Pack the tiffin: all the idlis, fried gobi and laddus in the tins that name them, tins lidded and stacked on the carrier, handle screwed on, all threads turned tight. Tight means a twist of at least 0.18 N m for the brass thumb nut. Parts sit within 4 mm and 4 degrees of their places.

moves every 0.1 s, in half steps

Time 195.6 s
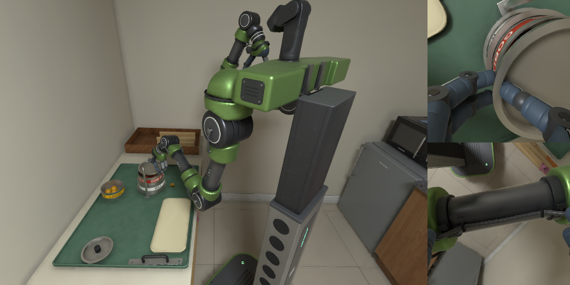C528 R555542502501600500429501570126t500425646i512574647m488574647e522567532 L429675493488599507414487550002t500509644i512490646m488490646e501650415

hold
hold
Lt500477487i500522489m500523489
hold
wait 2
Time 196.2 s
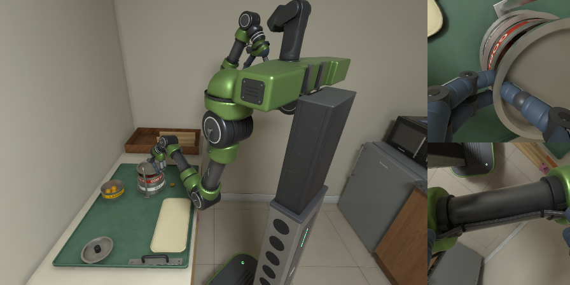C528 R555542502501600500429501570126t500425646i512574647m488574647e522567532 L428675493488599507414486549002t500509644i512490646m488490646e500650415

hold
L502498500
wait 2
L502510498500500500500
L502520498
L501526496498500498500
L502524498
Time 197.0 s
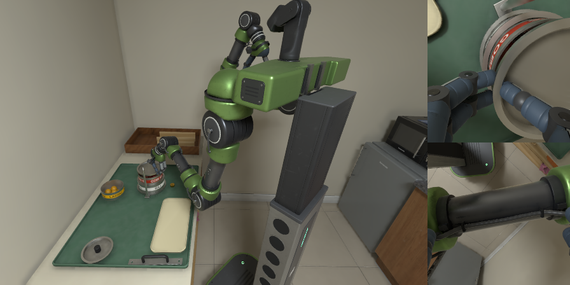C528 R555542502501600500429501570126t500425646i512574647m488574647e522567532 L428678493488599506414487550002t500509644i512490646m488490646e500650415

L500520498
L500518498
hold
L502506498
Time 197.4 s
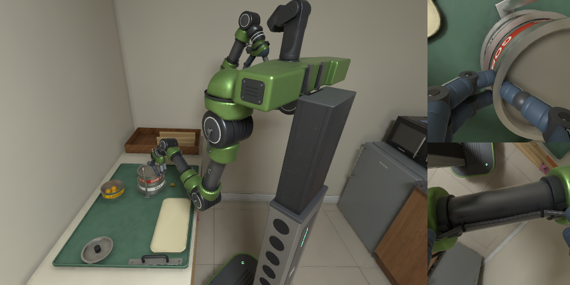C528 R555542502501600500429501570126t500425646i512574647m488574647e522567532 L428681493489599506414487550002t500509644i512490646m488490646e501650414

hold
hold
hold
Lt500488495i500512495m500512495
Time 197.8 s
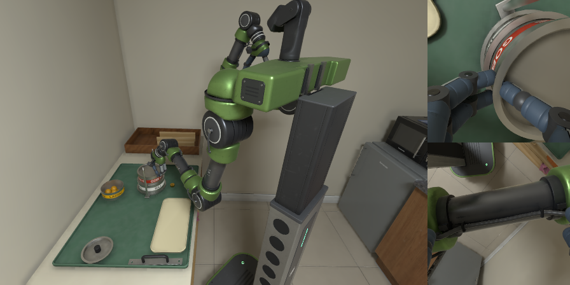C528 R555542502501600500429501570126t500425646i512574647m488574647e522567532 L428681493489599506414487550002t500509644i512490646m488490646e501650414

Lt500500501i500501500m500501500
Lt500501500i500499500m500499500
L500494500t500502499i500497500m500497500
L498476500t500503499i500496500m500496500
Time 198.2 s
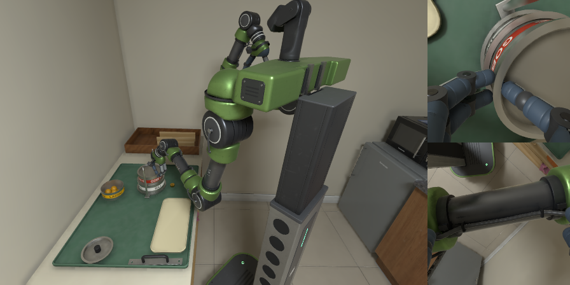C528 R555542502501600500429501570126t500425646i512574647m488574647e522567532 L428681493489599506414487550007t500512645i512487646m488487647e501650414

L488454504t500506500i500494500m500494500
L459436513502498502500t500506501
L425430524503496504500t500505501
L391434533503494504500
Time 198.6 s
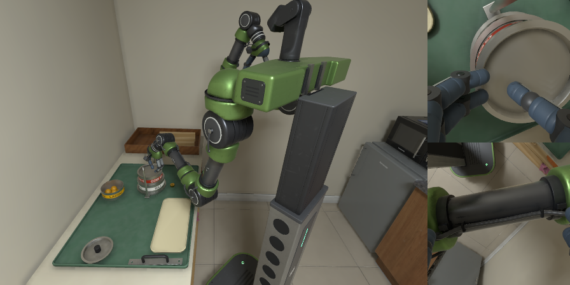C528 R556542502501600500429501570126t500425646i512574647m488574647e522567532 L422672495488599506414486549018t500518645i512482647m488482647e497649418

L370444536503492506500t500502500
L358462521503490506500
L355484501505490507500
L367514467505490507500
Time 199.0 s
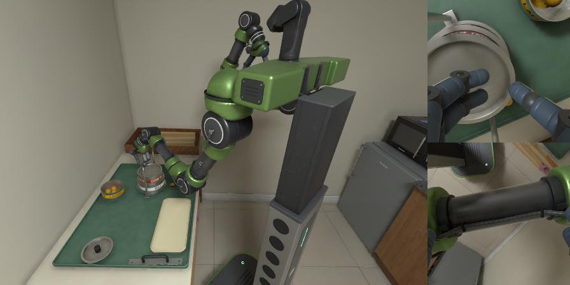C528 R555542503501600499429501570126t500425646i512574647m488574647e522567532 L400667499485599507412483544020t500519645i512482647m488482647e484642428

L381542437505490507500
L399566411503490508500
L412580399503490508500
L426590401503492508500
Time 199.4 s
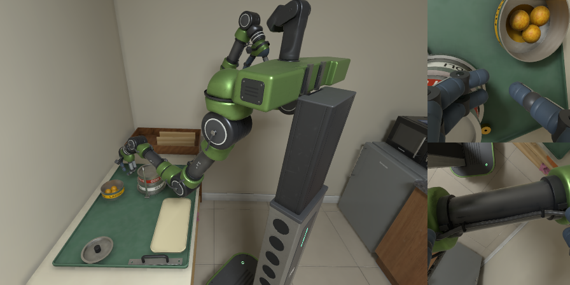C528 R555542502501600500429501570126t500425646i512574647m488574647e522567532 L384677487481598508410480539020t500519645i512482647m488482647e478640424

L438594409503492506500
L457586435
L474570459
L491546481
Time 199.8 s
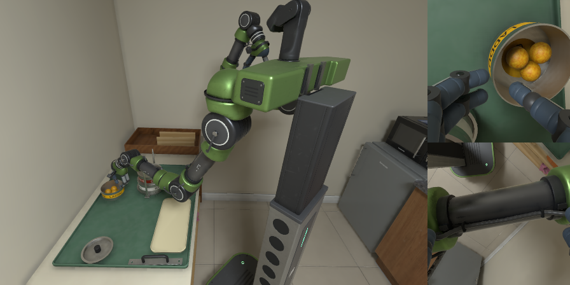C528 R555542502501600500429501570126t500425646i512574647m488574647e522567532 L377690477480598509410478537020t500519645i512482647m488482647e478642419

L499524492
L501510496500500502500
L502502498
hold
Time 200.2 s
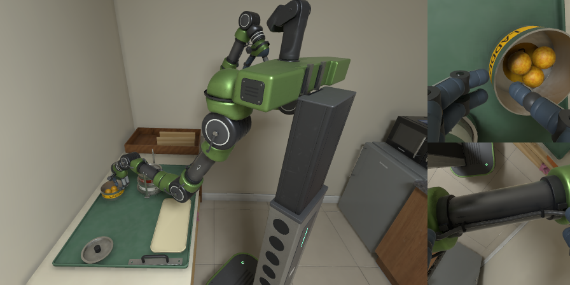C528 R555542502501600500429501570126t500425646i512574647m488574647e522567532 L377692477479597509410477537020t500519645i512482647m488482647e478642418

hold
L502512500
L504526499
L504536499
L504538499
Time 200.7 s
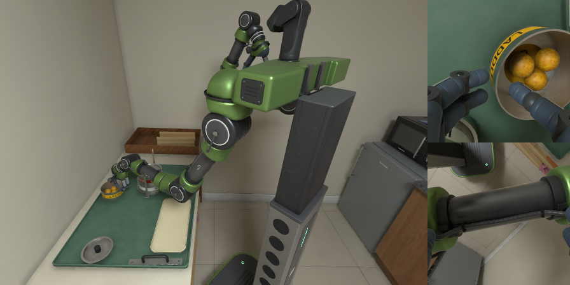C528 R555542502501600500429501570126t500425646i512574647m488574647e522567532 L377695477479597509410477537020t500519645i512482647m488482647e478642418

L502534500
L502530500
hold
hold
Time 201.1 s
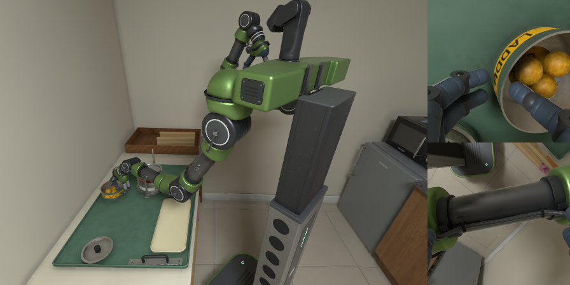C528 R555542502501600500429501570126t500425646i512574647m488574647e522567532 L377700477479597509410477537020t500519645i512482647m488482647e478642419

hold
L502500498
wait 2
Lt500496500i500505500m500505500
hold
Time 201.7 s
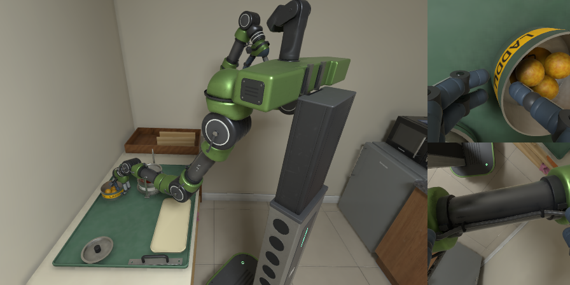C528 R555542502501600500429501570126t500425646i512574647m488574647e522567532 L377701477479597509410477537019t500519645i512483647m488483647e478642419

Lt500496500i500505500m500505500
Lt500496500i500505500m500506500
Lt500496500i500505500m500505500
Lt500496500i500505500m500506500
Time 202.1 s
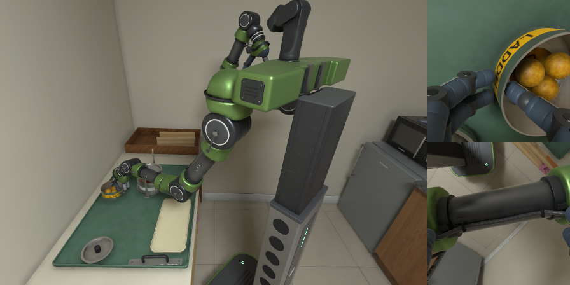C528 R555542502501600500429501570126t500425646i512574647m488574647e522567532 L377701477479597509410477537007t500513645i512489647m488489647e478642419

Lt500495500i500505500m500506500
Lt500495500i500505500m500505500
Lt500498500i500505500
Lt500491496i500507497m500508496
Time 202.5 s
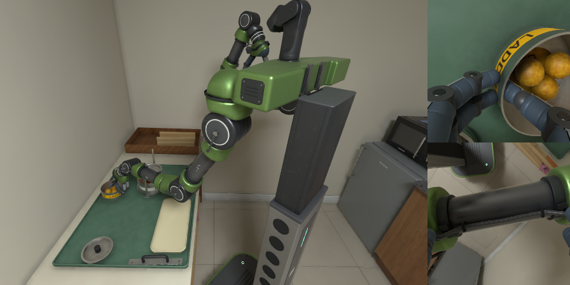C528 R555542502501600500429501570126t500425646i512574647m488574647e522567532 L377701477479597509410477537000t500510646i512493647m488493648e478642419

Lt500481489i500514492m500516491
Lt500474483i500520488m500521487
L502488500t500475484i500519489
L502470500t500475485i500520489m500521489
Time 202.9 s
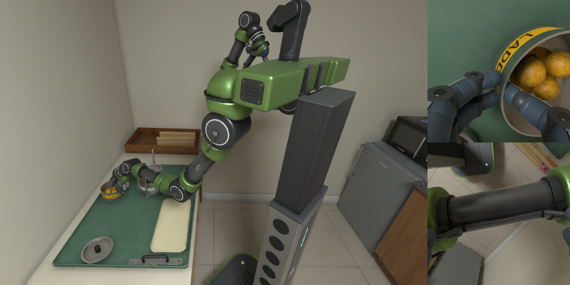C528 R555542502501600500429501570126t500425646i512574647m488574647e522567532 L377701476479597509410478537000t500508644i512495646m488495646e478642419

L506444503m500520489
L515418510
L529396520
L542382531
